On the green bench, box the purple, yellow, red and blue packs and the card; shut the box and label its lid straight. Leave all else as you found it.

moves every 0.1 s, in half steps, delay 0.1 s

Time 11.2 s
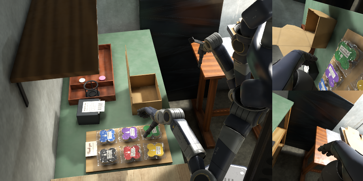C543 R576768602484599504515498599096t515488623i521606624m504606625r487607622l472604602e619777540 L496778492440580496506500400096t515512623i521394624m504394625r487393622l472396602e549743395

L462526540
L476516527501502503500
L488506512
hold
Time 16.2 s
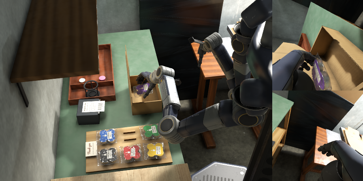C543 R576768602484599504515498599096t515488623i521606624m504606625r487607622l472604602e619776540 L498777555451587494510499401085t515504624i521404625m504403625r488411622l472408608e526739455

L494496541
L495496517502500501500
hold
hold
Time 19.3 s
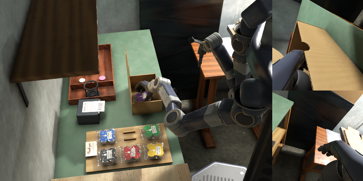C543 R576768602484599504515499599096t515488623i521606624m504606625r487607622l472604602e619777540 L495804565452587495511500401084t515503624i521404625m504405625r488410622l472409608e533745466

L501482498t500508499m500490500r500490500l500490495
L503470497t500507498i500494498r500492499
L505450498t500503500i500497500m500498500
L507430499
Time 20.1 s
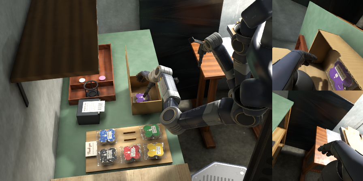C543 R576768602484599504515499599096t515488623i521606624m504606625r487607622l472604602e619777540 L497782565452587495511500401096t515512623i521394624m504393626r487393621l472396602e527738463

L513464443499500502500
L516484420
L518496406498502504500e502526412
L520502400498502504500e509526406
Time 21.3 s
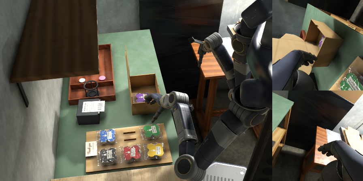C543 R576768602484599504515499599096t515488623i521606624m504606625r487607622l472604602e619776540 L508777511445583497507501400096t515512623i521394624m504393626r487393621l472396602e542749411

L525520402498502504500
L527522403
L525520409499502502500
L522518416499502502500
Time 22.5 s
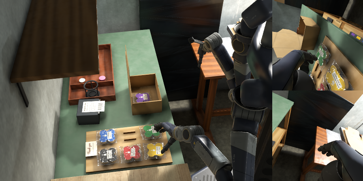C543 R576768602484599504515498599096t515488623i521606624m504606625r487607622l472604602e619776540 L517785474441581497505500400096t515512623i521394624m504393626r487393621l472396602e573735378

hold
L501500503
hold
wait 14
L497512497
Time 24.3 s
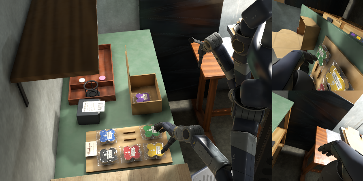C543 R576768602484599504515498599096t515488623i521606624m504606625r487607622l472604602e619776540 L517785475441581497505500400096t515512623i521394624m504393626r487393621l472396602e573735378

L490526492
L485540489
L481550488
L482548490
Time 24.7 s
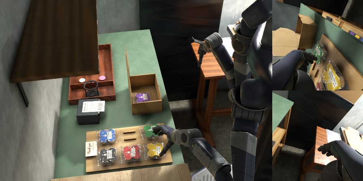C543 R576768602484599504515498599096t515488623i521606624m504606625r487607622l472604602e619776540 L514790473441581497505500400096t515512623i521394624m504393626r487393621l472396602e573736378

L484540496
L490530498
L496522500
L497510501
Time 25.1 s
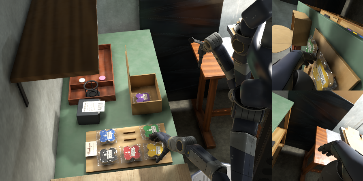C543 R576768602484599504515498599096t515488623i521606624m504606625r487607622l472604602e619776540 L511799472441581497505500400096t515512623i521394624m504393626r487393621l472396602e572738380

L500502500
hold
hold
Li500501500
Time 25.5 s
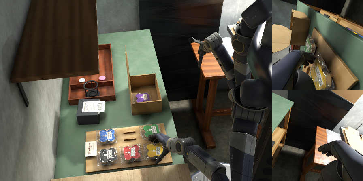C543 R576768602484599504515498599096t515488623i521606624m504606625r487607622l472604602e619776540 L510801472441581497505500400096t515512623i521394624m504393626r487393621l472396602e572739380

Lt500486502i500512502m500508500r500508500l500505503
Lt500482502i500517502m500512500r500512500l500509505
Lt500484501i500514501m500511500r500512500l500509504
Lt500499501i500500501m500511500r500512500l501510504
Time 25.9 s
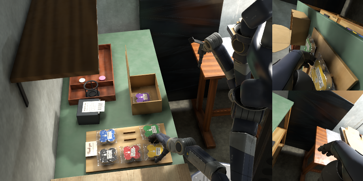C543 R576768602484599504515498599096t515488623i521606624m504606625r487607622l472604602e619776540 L510801472441581497505500400087t515504624i521402625m504402626r487403622l472402606e572739380

Lm500512500r500510500l500508503
Lt500494501i500505501m500499500r500501500l500501500
Lt500486501i500508500m500499499r500496500
Lt500482502i500509501m500501500r500496500l500497499
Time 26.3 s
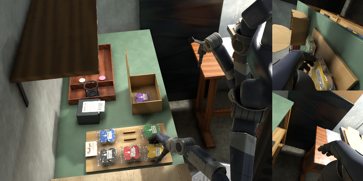C543 R576768602484599504515498599096t515488623i521606624m504606625r487607622l472604602e619776540 L510801472441581497505500400089t515507624i521402626m504403626r487411622l472410608e572739380

L502494501t500483502i499509501
L502482501
L501466503
L501448507i500509501
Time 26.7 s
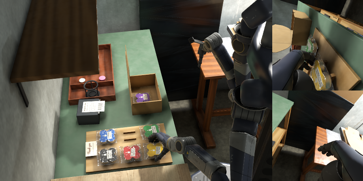C543 R576768602484599504515498599096t515488623i521606624m504606625r487607622l472604602e619776540 L510798472441581497505500400086t515503624i521402625m504402625r487409622l472407608e572738380

L498440525
L495446550
L493456575501498498500
L489464593
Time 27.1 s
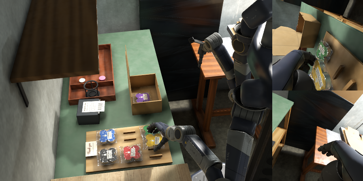C543 R576768602484599504515498599096t515488623i521606624m504606625r487607622l472604602e619776540 L509787480442581497505500400085t515502624i521402625m504402626r487409622l472408608e565736381

L488468601500498500500
L488468603500498500500
L489470604501498498500
L489474604
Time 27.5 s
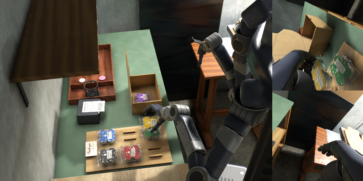C543 R576768602484599504515498599096t515488623i521606624m504606625r487607622l472604602e619776540 L506780502443582496507500400085t515502624i521402625m504402626r487409622l472408608e549747399

L487480605502498501500e436500603
L486488607502498501500e442492604
L484494606502498501500e453488604
L484498606e462482601
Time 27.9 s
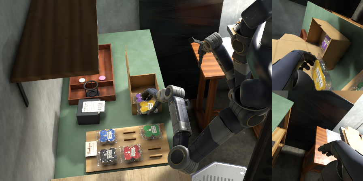C543 R576768602484599504515498599096t515488623i521606624m504606625r487607622l472604602e619776540 L502777525444583495509499400085t515502624i521402625m504402626r487409622l472408608e534747422

L482498605502500501500
L482498605503498499500
L483498603
L483498599502500501500
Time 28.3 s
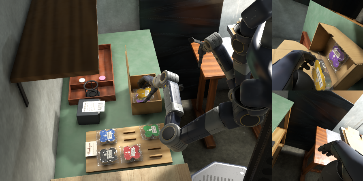C543 R576768602484599504515498599096t515488623i521606624m504606625r487607622l472604602e619777540 L499777548446584494511500401085t515502624i521402625m504402626r487409622l472408608e527743445

L484498584
L488498560502500501500e501474559
L492496534
L495496511
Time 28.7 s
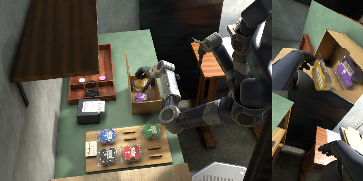C543 R576768603484599504515499599096t515488623i521606624m504606625r487607622l472604602e619776540 L496777565446584493512499401085t515502625i521402625m504402626r487409622l472407608e527737463

hold
hold
hold
hold
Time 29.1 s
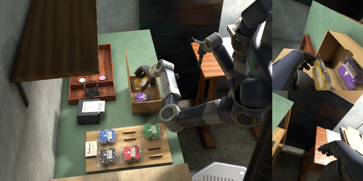C543 R576768602484599504515499599096t515488623i521606624m504606625r487607622l472604602e619776540 L495777565446584494511500401085t515502625i521402625m504403626r487409622l472408608e527736465

hold
L502498496
hold
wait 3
L502516496
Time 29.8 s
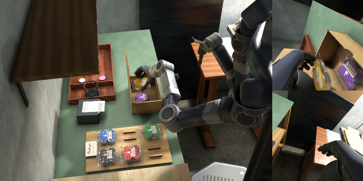C543 R576768602484599504515499599096t515488623i521606624m504606625r487607622l472604602e619776540 L495777565446584494511500401085t515502625i521402625m504403626r487409622l472408608e527737465

L502538496
L501562498
L501576498
L501576498
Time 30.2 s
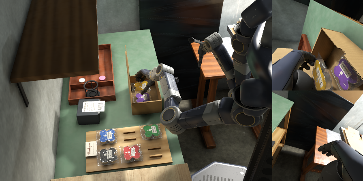C543 R576768602484599504515499599096t515488623i521606624m504606625r487607622l472604602e619776540 L495785565446584494511500401084t515502625i521402625m504403626r487409622l472407608e529740464

L501564498e513518505
L503544497e508510506
L503526497e506506502
hold
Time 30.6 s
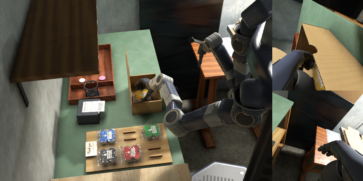C543 R576768602484599504515499599096t515488623i521606624m504606625r487607622l472604602e619777540 L495800565446584494511500401084t515502625i521402625m504403626r487409622l472408608e533744465

L502502496
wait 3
L501498498
L501496498t500492501i500505502m501500500r500496500l500497499
L501494498t500503500i500498501m500495500r500491500l500492496
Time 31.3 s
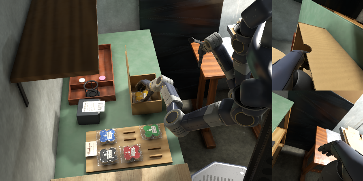C543 R576768602484599504515499599096t515488623i521606624m504606625r487607622l472604602e619776540 L495801565446584494511500401085t515502625i521402625m504403626r487409622l472407608e533745465

L501490498t500510499i500494500m500492500r500487500l500489495
L503480499t501509498i500495499r500492500
L505470498t501507498r500494500
L507450499t500502500i500499500m500498500
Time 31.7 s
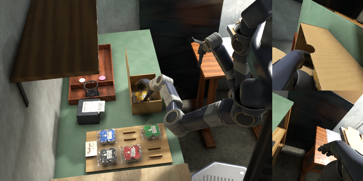C543 R576768602484599504515499599096t515488623i521606624m504606625r487607622l472604602e619777540 L495799565446584494511500401096t515511623i521395624m504395626r487396622l472399604e532744465

L509430499
L510420498
L510422491t500499501
L509436473e481480479
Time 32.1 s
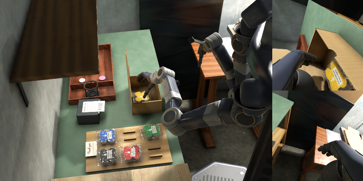C543 R576768602484599504515499599096t515488623i521606624m504606625r487607622l472604602e619776540 L497786565446584494511500401096t515513622i521394624m504393626r487393622l472397603e530741464

L509456452499500502500
L509478426
L512494408499498502500
L512502399e507526410
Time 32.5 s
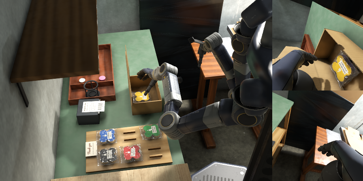C543 R576768602484599504515499599096t515488623i521606624m504606625r487607622l472604602e619777540 L499775553445583494511500401096t515512623i521394624m504393626r487393622l472397603e527742450

L511504396e513524406
L511504396499500502500e522524405
L512504397e531522405
L512504397497498501500e537518407
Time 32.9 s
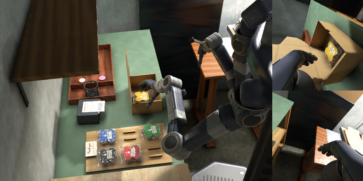C543 R576768602484599504515499599096t515488623i521606624m504606625r487607622l472604602e619777540 L501776534444583494511501401096t515512623i521394624m504393626r487393622l472397603e530746434

L512504397497498501500e545514408
L512504399499500502500e553508405
L507506399499500502500e557498405
L498510402497498501500e555488408
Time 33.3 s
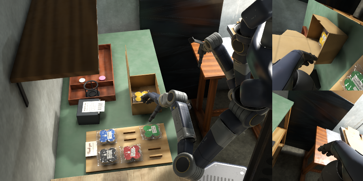C543 R576768602484599504515499599096t515488623i521606624m504606625r487607622l472604602e619777540 L503776511442582494512501401096t515512623i521394624m504393626r487393622l472397603e540749413

L485514405497498501500
L469518409499500502500
L458522413499500502500
L455524416
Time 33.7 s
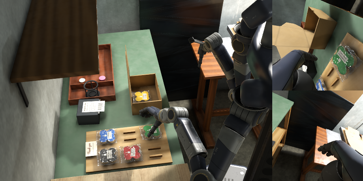C543 R576768602484599504515499599096t515488623i521606624m504606625r487607622l472604602e619777540 L500779491441581493512501401096t515512623i521394624m504393626r487393622l472397603e553745394

L458522424499498502500
L467516443
L480510464
L492504484
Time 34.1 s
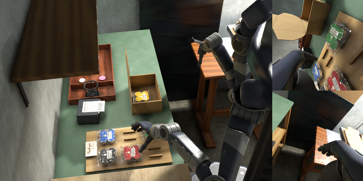C543 R576768602484599504515498599096t515488623i521606624m504606625r487607622l472604602e619777540 L491784475440580492513500401096t515512623i521394624m504393626r487393622l472397603e559737384

L498500495
hold
hold
hold
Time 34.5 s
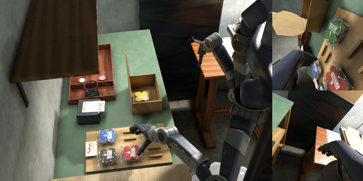C543 R576768602484599504515498599096t515488623i521606624m504606625r487607622l472604602e619777540 L489785472440580492513500401096t515512623i521394624m504393626r487393622l472397603e559735383

hold
L503498503
L505500504
hold
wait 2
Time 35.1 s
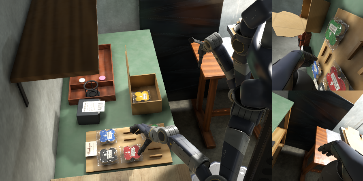C543 R576768602484599504515498599096t515488623i521606624m504606625r487607622l472604602e619777540 L490785473440580492513500401096t515512623i521394624m504393626r487393622l472397603e559735383

hold
L502498501
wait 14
L495512496
L488526493
L482540490
L479548489
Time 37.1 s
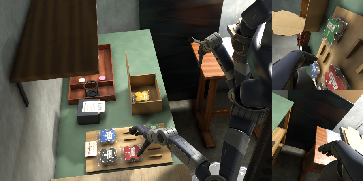C543 R576768602484599504515498599096t515488623i521606624m504606625r487607622l472604602e619777540 L488788472440580492513500401096t515512623i521394624m504393626r487393622l472397603e559736383

L480548490
L485542494
L490532498
L494520500499500502500
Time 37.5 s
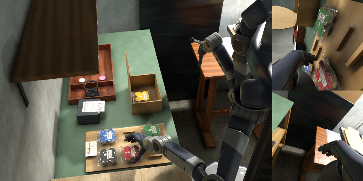C543 R576768602484599504515498599096t515488623i521606624m504606625r487607622l472604602e619777540 L484798470440580492513500401096t515512623i521394624m504393626r487393622l472397603e558737385

L498510499
hold
hold
hold
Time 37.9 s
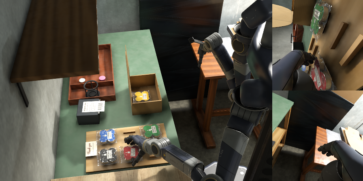C543 R576768602484599504515498599096t515488623i521606624m504606625r487607622l472604602e619777540 L483801470440579492513500401096t515512623i521394624m504393626r487393622l472397603e557739386

hold
Lt500488501i500510501m500507499r500506500l500506503
Lt500483501i500515501m500512499r500512500l500510505
Lt500485501i500514501m500511500r500511500l500510505
Lt500499501i500500501m500513501r500511500l500507502
Lt500495501i500505501m500502501r500505500l500501500
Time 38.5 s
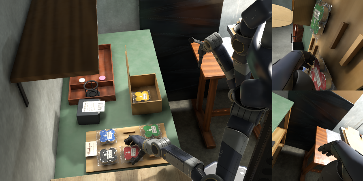C543 R576768602484599504515498599096t515488623i521606624m504606625r487607622l472604602e619777540 L483801470440579492513500401087t515504624i521402625m504401625r487406622l472408608e557739386

Lt500488501i500508501m500502500
L502498501t500481502i500509501m500502500
Lt500482501m500504500l500499500
L502494501
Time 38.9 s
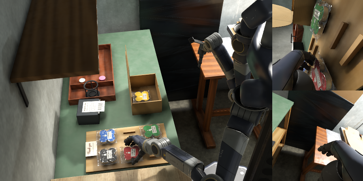C543 R576768602484599504515498599096t515488623i521606624m504606625r487607622l472604602e619777540 L483801470440579492513500401087t515504624i521403625m504402625r487409622l472408608e557739386

L502482501
L504468502
L506450507i499510501
L515440517
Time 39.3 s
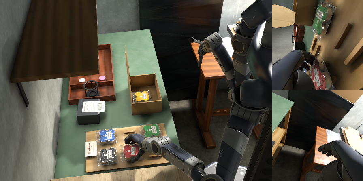C543 R576768602484599504515498599096t515488623i521606624m504606625r487607622l472604602e619777540 L483797470440579492513500401085t515502624i521402625m504401625r487409622l472408608e557737385

L530444536
L544452555
L555460571
L559466577e482542542
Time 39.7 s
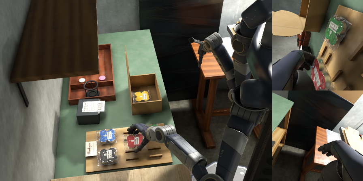C543 R576768602484599504515498599096t515488623i521606624m504606625r487607622l472604602e619777540 L488786477440580492513500401085t515502624i521403625m504402625r487409622l472408608e556739387

L562468580
L556472584500502500500
L539478588
L523486592
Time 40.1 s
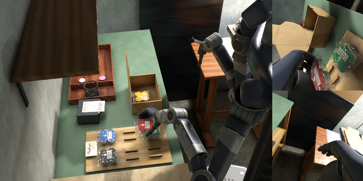C543 R576768602484599504515498599096t515488623i521606624m504606625r487607622l472604602e619776540 L501779495440580492513500401085t515502624i521403625m504402625r487409622l472408608e551748398

L504492599499500502500
L494496604
L489498604e449492598
L487498605e452482595
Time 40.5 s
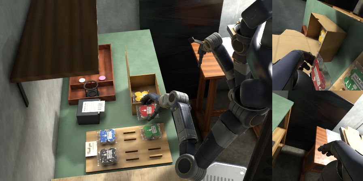C543 R576768602484599504515498599096t515488623i521606624m504606625r487607622l472604602e619776540 L502777516440579492513499401085t515502624i520403625m504402625r487409622l472408608e540752419

L487498605e460480596
L487498605e469476595
L487496605501502503500e478472595
L486496602e485470593
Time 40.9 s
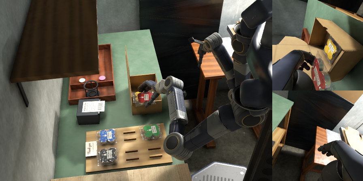C543 R576768602484599504515498599096t515488623i521606624m504606625r487607622l472604602e619777540 L499777539440579491513499401085t515502624i520403625m504402625r487409622l472408608e530747441

L488498597e494470588
L489498584504502502500e498470577
L490496561e501478555
L492496536
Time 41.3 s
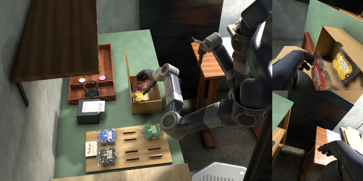C543 R576768602484599504515499599096t515488623i521606624m504606625r487607622l472604602e619777540 L497777561439579492512499401085t515502624i520404625m504402625r487409622l472408608e529741461

L496496514
hold
hold
hold
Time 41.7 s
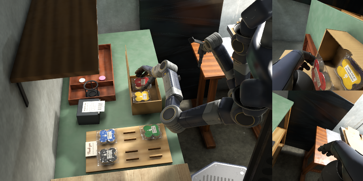C543 R576768602484599504515499599096t515488623i521606624m504606625r487607622l472604602e619777540 L496777566439579493512500401085t515502624i520404625m504402625r487409622l472408608e529739466

hold
hold
L500498496
L499498493
hold
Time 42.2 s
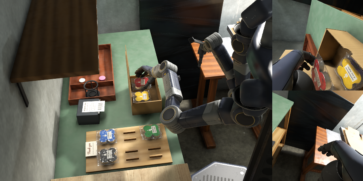C543 R576768602484599504515499599096t515488623i521606624m504606625r487607622l472604602e619777540 L495777565439579493512500401085t515502624i520404625m504402625r487409622l472408608e529739465

hold
hold
L503516499
L503534499
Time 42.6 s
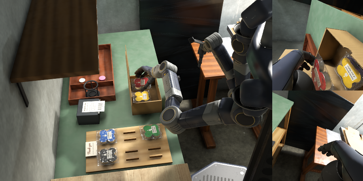C543 R576768602484599504515499599096t515488623i521606624m504606625r487607622l472604602e619777540 L495777565439579493512500401085t515502624i520404625m504402625r487409622l472408608e529739465

L501554498
L501566498
L503566497
L503552497
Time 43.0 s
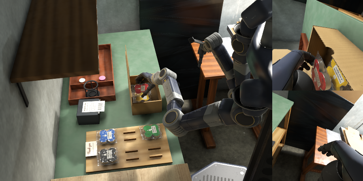C543 R576768602484599504515499599096t515488623i521606624m504606625r487607622l472604602e619777540 L495790565439579493512500401085t515502624i520404625m505402625r487409622l472408608e532744465

L502536496
L501522498
L501508498
L502502496
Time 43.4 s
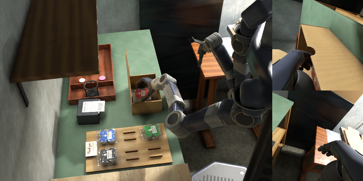C543 R576768602484599504515499599096t515488623i521606624m504606625r487607622l472604602e619777540 L495798565439579493512500401085t515502624i520404625m505402625r487409622l472408608e534747466

hold
L503498499
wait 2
L501496498t500486501i500508501m500503500r500499500l500499500
Lt500494502i501502502m500500501r500494500l500495498
L501494498t500505500i501494500m499495500r500490500l500491496e495490502
